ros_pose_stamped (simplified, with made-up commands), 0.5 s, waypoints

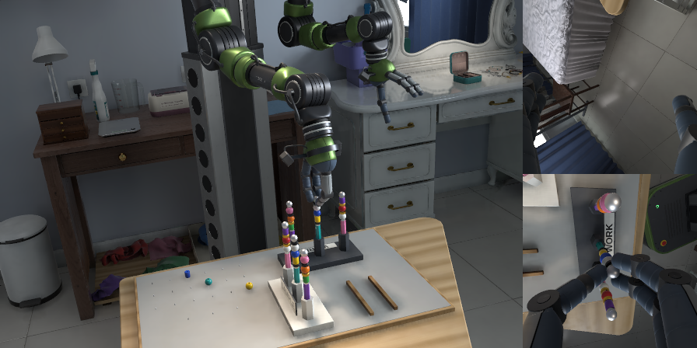R 609 -245 170, -21 6 -98, -94 26 22, 2, tips 0 -10 145, 12 10 146, -12 8 146. L 438 224 246, 65 0 -76, -75 6 -65, 126, tips 0 75 145, 12 -74 147, -12 -74 147. Base. Camera 1452 -957 670, -77 52 -37, 59 81 -9
right_pose: {position: {x: 0.6089, y: -0.2452, z: 0.1702}, orientation: {x: 0.601, y: -0.792, z: -0.089, w: 0.067}}
right_gripper: {position: 0.0025}
right_thumb: {thumb_x: 0.0000, thumb_y: -0.0104, thumb_z: 0.1447}
right_index: {index_x: 0.0115, index_y: 0.0104, index_z: 0.1461}
right_middle: {middle_x: -0.0115, middle_y: 0.0079, middle_z: 0.1463}
left_pose: {position: {x: 0.4379, y: 0.2242, z: 0.2460}, orientation: {x: -0.643, y: 0.681, z: -0.241, w: 0.253}}
left_gripper: {position: 0.1261}
left_thumb: {thumb_x: 0.0000, thumb_y: 0.0752, thumb_z: 0.1454}
left_index: {index_x: 0.0115, index_y: -0.0741, index_z: 0.1465}
left_middle: {middle_x: -0.0115, middle_y: -0.0741, middle_z: 0.1465}
base: {forward: 0.0000, left: 0.0000, turn_left: 0.000}

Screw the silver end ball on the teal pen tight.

right_pose: {position: {x: 0.6060, y: -0.2468, z: 0.1708}, orientation: {x: 0.184, y: -0.976, z: -0.113, w: 0.020}}
right_gripper: {position: 0.0000}
right_thumb: {thumb_x: 0.0000, thumb_y: -0.0062, thumb_z: 0.1432}
right_index: {index_x: 0.0115, index_y: 0.0065, index_z: 0.1451}
right_middle: {middle_x: -0.0115, middle_y: 0.0054, middle_z: 0.1452}
left_pose: {position: {x: 0.4379, y: 0.2244, z: 0.2460}, orientation: {x: -0.643, y: 0.681, z: -0.241, w: 0.252}}
